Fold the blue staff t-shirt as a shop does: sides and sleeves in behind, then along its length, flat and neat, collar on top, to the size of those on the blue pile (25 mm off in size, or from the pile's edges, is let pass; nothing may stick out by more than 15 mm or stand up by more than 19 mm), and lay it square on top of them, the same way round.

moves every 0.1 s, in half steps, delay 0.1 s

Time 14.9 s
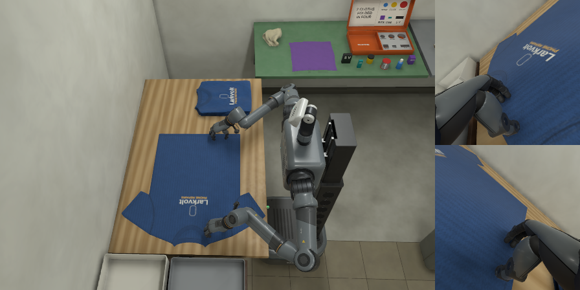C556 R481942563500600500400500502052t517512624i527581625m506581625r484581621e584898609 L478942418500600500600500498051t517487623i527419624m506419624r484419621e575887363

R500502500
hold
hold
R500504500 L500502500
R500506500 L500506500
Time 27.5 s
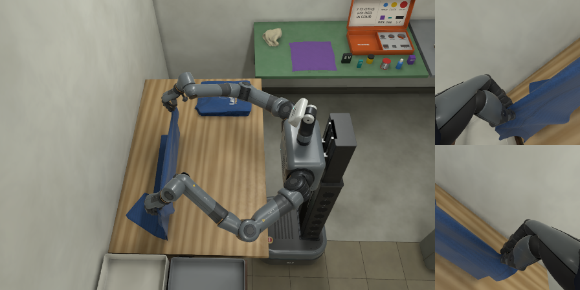C556 R417878566500600500400500502000t516536624i524550625m506550625r487547621e518872589 L413877418500600500600500498001t517466625i524450625m506448626r487452621e514869388

R491498499 L491498499
R496500500 L496500500
R502502501 L501504498
R506508501 L507508500
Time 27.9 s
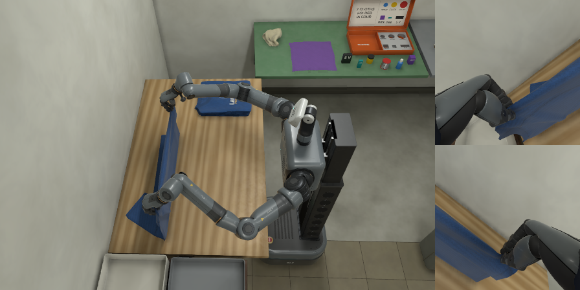C556 R415878565500600500400500502000t516536624i524550625m506550625r487547621e516871588 L411877419500600500600500498001t517466625i524450625m506448626r487452621e512868390

R513520501 L514518499
R522530499 L522528499
R529534499 L529536499e526520471
R532538501 L532540498e531516467
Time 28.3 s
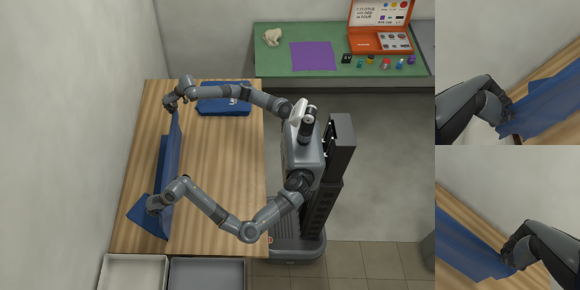C556 R418883565500600500400500502000t516536624i524550625m506550625r487547621e519874590 L415882419500600500600500498001t517466625i524450625m506448626r487452621e515871387

R532538501 L532538498e528518473
R531538500499500502500 L532536498502500501500e530520474
R531534500500500504500 L531534500501500503500
R533532499500500504500e537516527 L532534501500500504500
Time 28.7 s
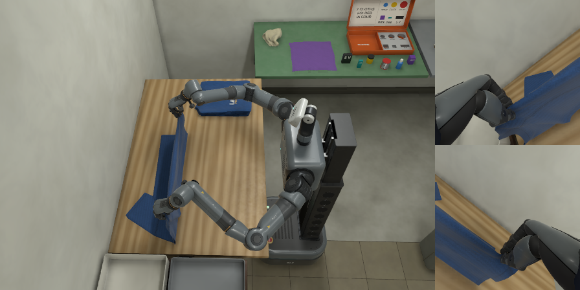C556 R425891565499600500400499502000t516536624i524550625m506550625r487547621e526880596 L421890418499600500600501498001t517466625i524450625m506448626r487452621e521875381

R535532500501500503500 L533534499500500504500
R536534498500500504500 L536534498501500505500
R536534498500500504500 L536532498
R535534500500500504500 L538534499501500503500
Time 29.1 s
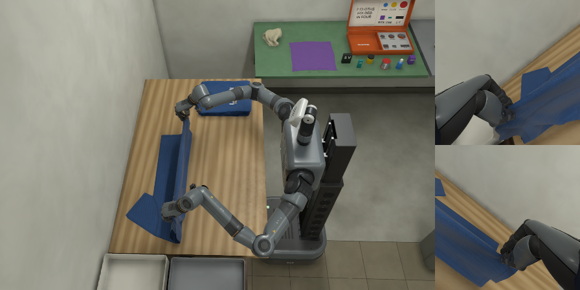C556 R432899565495600500400495502000t516536624i524550625m506550625r487547621e534884601 L429898418495600500600505498001t517466625i524450625m506448626r487452621e529879375

R536534498500500504500 L538532499500500504500
R538534499501500505500 L539534498500500504500
R538532499500500504500 L539534498500500504500
R538532499500500504500 L538534499501500505500
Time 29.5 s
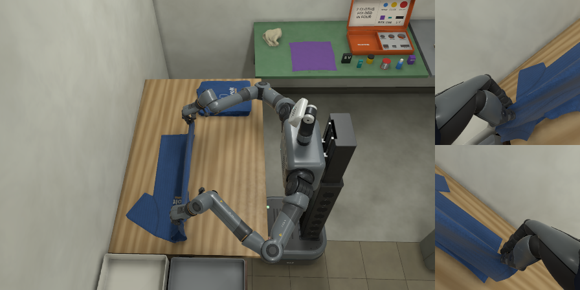C556 R440906565491600500400491502000t516536624i524550625m506550625r487547621e544888605 L437905418491600500600509498001t517466625i524450625m506448626r487452621e538882370

R538534499500500504500 L536534498501500505500
R538534499500500504500 L536532498500500504500
R538532499501500505500 L536532498500500504500
R535530500501500505500 L536532498500500504500
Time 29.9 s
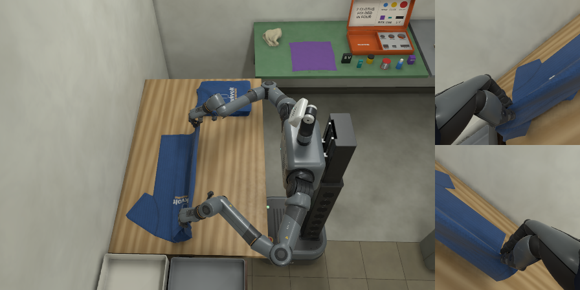C556 R448913565487599500401487502000t516536624i524550625m506550625r487547621e554891609 L444912418487599500599513498001t517466625i524450625m506448626r487452621e548883366

R535532500500498504500 L536532498500500504500
R533532499500500504500 L535532500501500505500
R536534498501500505500 L535532500500500507500
R535532500500500507500e545504503 L534532497500500507500
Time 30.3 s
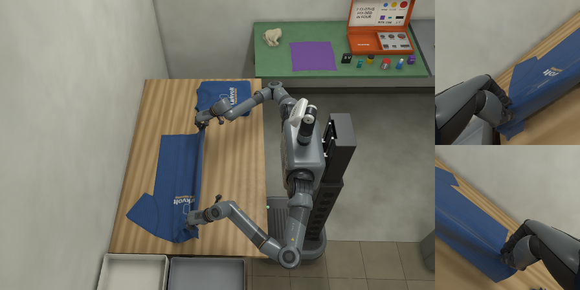C556 R456920565483599500401483502000t516536624i524550625m506550625r487547621e563893610 L452919418483599500599517498001t517466625i524450625m506448626r487452621e557884364

R533532499500500507500 L534532497501500505500
R533532499500500507500 L533532499500500504500e538504495
R533532499500500504500 L532532501499500506500e537506497
R531530500500500504500 L532530498500500507500
